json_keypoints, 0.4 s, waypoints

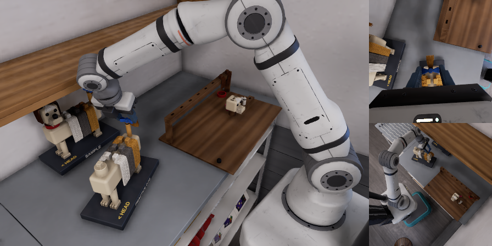R 582 231 232, 22 -40 -89, -87 -49 0, 43. Base. Camera -21 564 699, 58 -56 -60, -71 -71 -2
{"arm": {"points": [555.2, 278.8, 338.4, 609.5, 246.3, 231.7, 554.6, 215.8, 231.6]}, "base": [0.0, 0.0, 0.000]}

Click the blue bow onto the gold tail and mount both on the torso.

{"arm": {"points": [554.8, 278.7, 338.3, 615.7, 249.8, 231.7, 547.7, 212.0, 231.5]}, "base": [-0.3, 0.0, 0.000]}
